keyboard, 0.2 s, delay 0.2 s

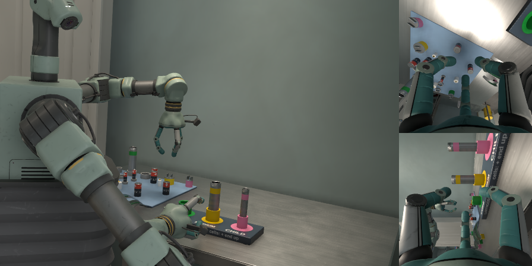R 17 424 1263, 45 0 89, -45 87 22, 61, tips 0 -39 146, 33 19 146, -33 19 146. L -79 339 1665, 1 100 2, 48 2 -88, 42, tips 0 29 147, 25 -15 146, -25 -14 146. Base. Camera 520, 1 16 99, 100 -8 0

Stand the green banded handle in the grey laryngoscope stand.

L> a26 f1 w41
